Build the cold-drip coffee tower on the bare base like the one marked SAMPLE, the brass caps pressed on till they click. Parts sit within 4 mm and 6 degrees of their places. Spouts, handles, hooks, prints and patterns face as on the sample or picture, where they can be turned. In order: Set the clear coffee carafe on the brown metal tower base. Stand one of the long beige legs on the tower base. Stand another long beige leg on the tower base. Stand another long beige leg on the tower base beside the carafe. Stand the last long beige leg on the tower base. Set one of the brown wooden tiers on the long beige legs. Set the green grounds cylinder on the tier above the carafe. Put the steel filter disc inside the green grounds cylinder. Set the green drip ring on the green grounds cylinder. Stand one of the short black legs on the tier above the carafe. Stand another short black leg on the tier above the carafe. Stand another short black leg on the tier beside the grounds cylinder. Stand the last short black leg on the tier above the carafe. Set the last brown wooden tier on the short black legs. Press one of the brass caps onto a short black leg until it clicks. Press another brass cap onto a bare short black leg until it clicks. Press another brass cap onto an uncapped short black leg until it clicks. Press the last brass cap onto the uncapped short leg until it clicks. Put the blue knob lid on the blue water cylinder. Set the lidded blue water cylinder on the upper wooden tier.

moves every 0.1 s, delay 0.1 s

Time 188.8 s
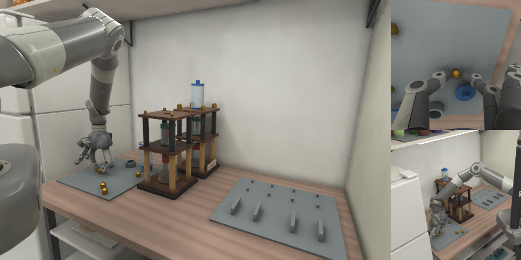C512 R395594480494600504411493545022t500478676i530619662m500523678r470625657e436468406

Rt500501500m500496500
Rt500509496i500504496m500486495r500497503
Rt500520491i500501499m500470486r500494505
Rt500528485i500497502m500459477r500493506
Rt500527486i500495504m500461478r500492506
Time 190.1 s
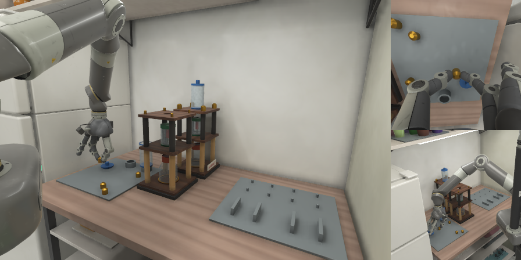C512 R399578475494600505413493549015t500482675i530607671m500520677r470603673e441455398

R525465470499505500500i500495502r500495502
R526466469499506500500
R527467469499506500500i500495503r500497501
R529468470499506500500i500494503
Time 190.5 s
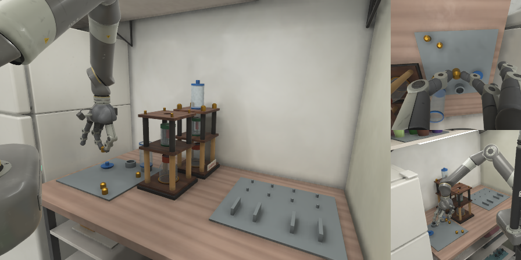C512 R409562462495600505417493556015t500482675i530600674m500520677r470596675e446439382

R531468471499506500500
R532468474499506500500i500498501
R533467477499506500500i500499500
R536467480499506500500e503482464
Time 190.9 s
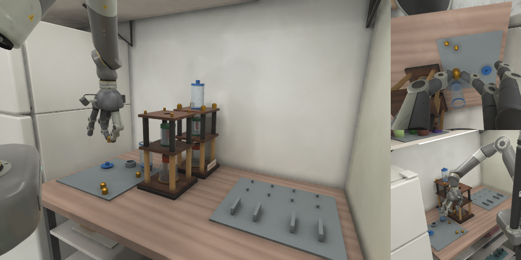C512 R422547449495600506423492563015t500482675i530595676m500520677r470594676e448426364

R537467483499506500500e501485467
R539467486499506501500e497487472
R539467490499506501500e495490476
R541467493499506500500e497493481
